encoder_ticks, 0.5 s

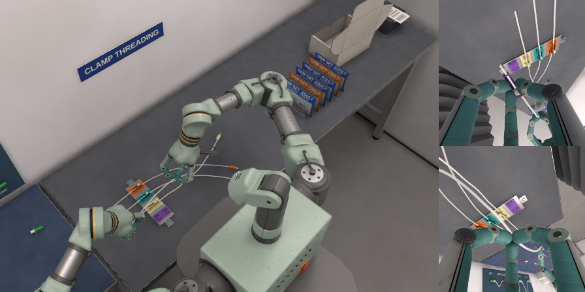R joints 86 39 -77 124 -113 91 125, 407 -58 152, 2 41 -91, -39 85 37, 2, tips 0 -8 132, 8 4 133, -8 4 133. L joints 64 53 -58 131 -118 89 49, 399 122 127, 10 -54 -84, 99 7 8, 10, tips 0 14 147, 9 -8 145, -9 -8 146. Torso joints 261. Base. Camera -203 421 1368, 40 -44 -81, -73 -68 2
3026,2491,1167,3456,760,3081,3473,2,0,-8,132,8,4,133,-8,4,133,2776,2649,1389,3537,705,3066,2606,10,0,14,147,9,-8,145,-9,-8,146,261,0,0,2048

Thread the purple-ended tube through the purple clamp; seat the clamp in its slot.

3018,2491,1161,3457,750,3076,3474,0,0,-8,132,7,4,132,-6,4,132,2767,2639,1387,3541,688,3058,2624,0,0,10,145,9,-5,144,-9,-4,145,261,0,0,2048
